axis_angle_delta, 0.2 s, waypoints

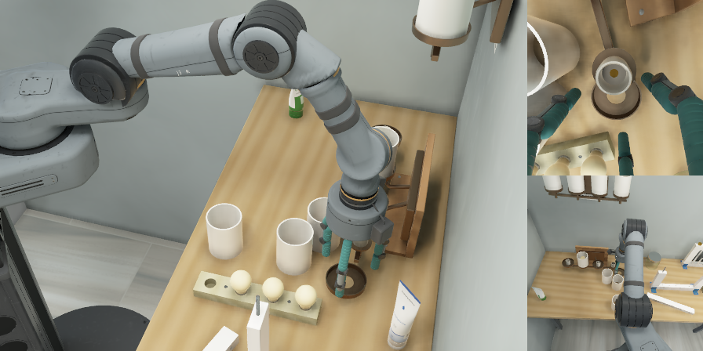R 540 -309 40, -1 0 -100, 98 -19 -1, 95. Camera 120 -940 1010, 26 67 -70, 93 -37 0

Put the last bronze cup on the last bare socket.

position: 0.1 -0.2 -1.7; gripper: 8.5
